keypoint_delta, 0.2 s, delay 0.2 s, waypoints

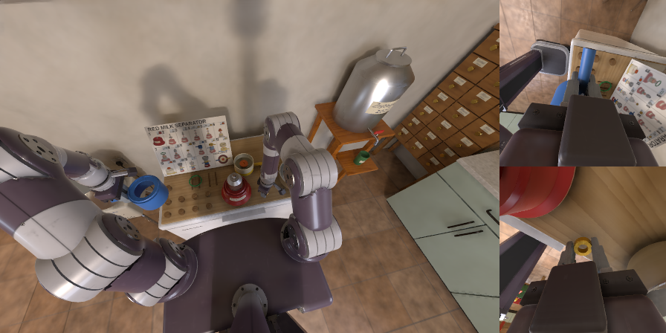R 85 841 367, 0 100 -1, 50 0 87, 33. L -467 604 245, 0 100 1, -22 -1 98, 18. Base. Camera 893, 0 84 54, 100 0 0

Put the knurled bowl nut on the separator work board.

R503524498515500531483499473 L499500500505500484497500519 B500500500
